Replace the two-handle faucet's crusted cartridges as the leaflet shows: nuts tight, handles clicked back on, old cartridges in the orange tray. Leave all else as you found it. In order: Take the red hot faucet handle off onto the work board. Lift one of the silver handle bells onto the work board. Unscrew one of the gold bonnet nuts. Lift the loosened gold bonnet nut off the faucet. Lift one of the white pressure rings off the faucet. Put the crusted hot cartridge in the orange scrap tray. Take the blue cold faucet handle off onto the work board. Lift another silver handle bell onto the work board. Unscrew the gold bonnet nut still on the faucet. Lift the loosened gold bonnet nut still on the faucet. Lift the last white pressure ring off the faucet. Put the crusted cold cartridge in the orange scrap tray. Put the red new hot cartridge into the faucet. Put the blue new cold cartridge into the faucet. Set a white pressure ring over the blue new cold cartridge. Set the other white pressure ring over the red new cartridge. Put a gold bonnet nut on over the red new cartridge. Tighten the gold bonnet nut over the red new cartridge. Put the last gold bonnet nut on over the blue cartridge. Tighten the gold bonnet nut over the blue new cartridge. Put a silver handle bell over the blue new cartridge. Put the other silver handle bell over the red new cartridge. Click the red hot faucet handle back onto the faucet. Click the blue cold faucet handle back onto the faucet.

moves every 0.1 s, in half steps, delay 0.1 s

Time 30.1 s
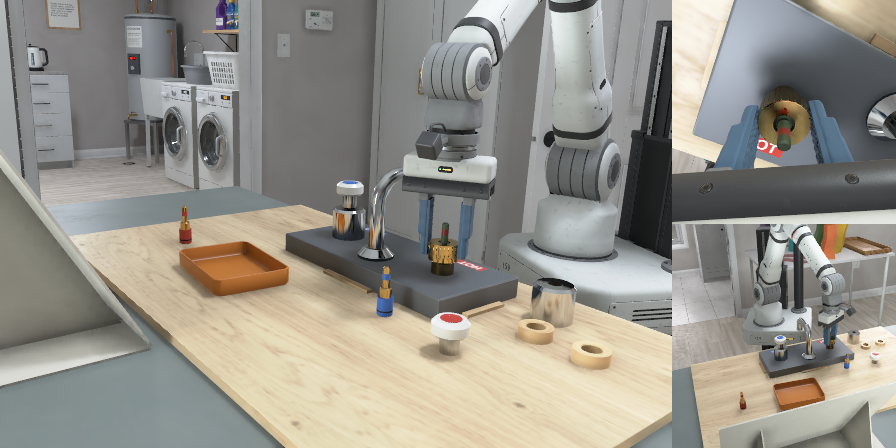C514 R536560452499600500404499528038e588453513

R498500500499386498500
R500500500499386498500
R500500500499386498500
R500500500499386498500
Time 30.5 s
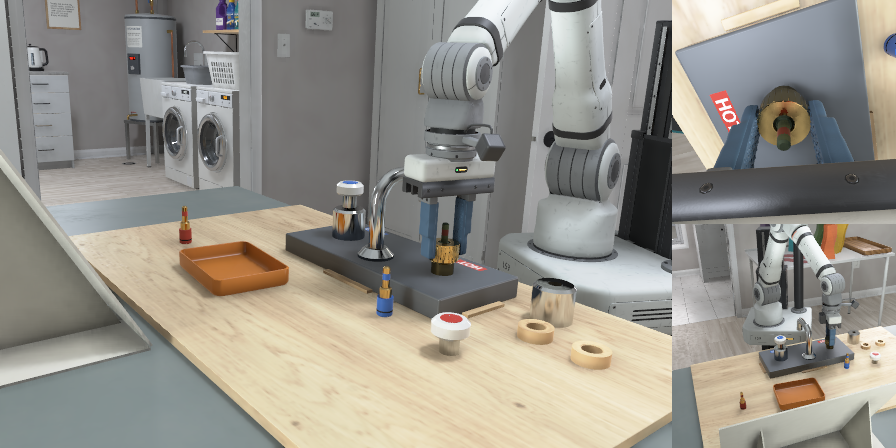C514 R535559452499600500415499447038e588453513

R500500500500388498500
R500500500500388498500
R500500500500388498500
R500500500500388498500
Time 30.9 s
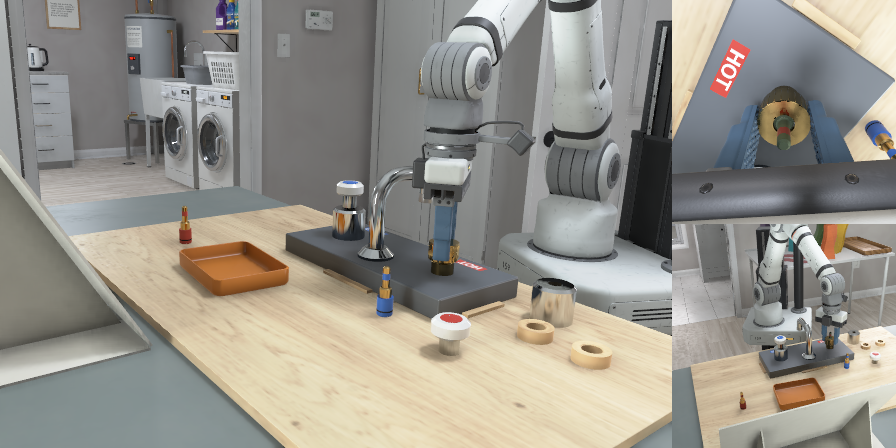C514 R535559452500600500482500402038e588453513

R500500500500388498500
R500500500500394498511
R500500500500432498500
hold
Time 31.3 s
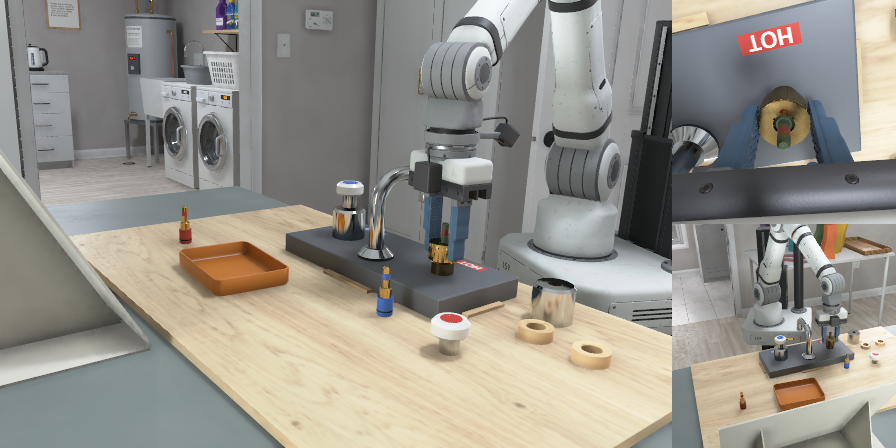C514 R535559452500600500556501417038e588453513

hold
R500500500500508500500
R500500500500546500500
R500500500500588500500
